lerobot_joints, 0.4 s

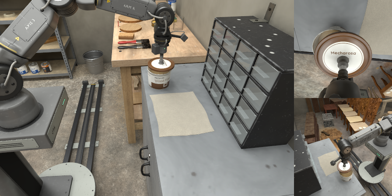R joints -41 49 -46 70 35 74 155, 623 150 1025, 0 0 -100, 35 -94 0, 0. Torso joints 503. Base. Camera 485 -550 1420, 8 76 -64, 99 -11 -1
{"j1.pos": -40.8, "j2.pos": 49.2, "j3.pos": -46.3, "j4.pos": 70.4, "j5.pos": 34.5, "j6.pos": 74.3, "j7.pos": 155.4, "grip.pos": 0, "t1.pos": 503.0, "forward.pos": 0.0, "left.pos": 0.0, "turn_left.pos": 0.0}

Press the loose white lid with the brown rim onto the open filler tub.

{"j1.pos": -42.3, "j2.pos": 51.0, "j3.pos": -45.2, "j4.pos": 70.6, "j5.pos": 35.4, "j6.pos": 72.2, "j7.pos": 157.2, "grip.pos": 0, "t1.pos": 502.9, "forward.pos": 0.0, "left.pos": 0.1, "turn_left.pos": 0.0}
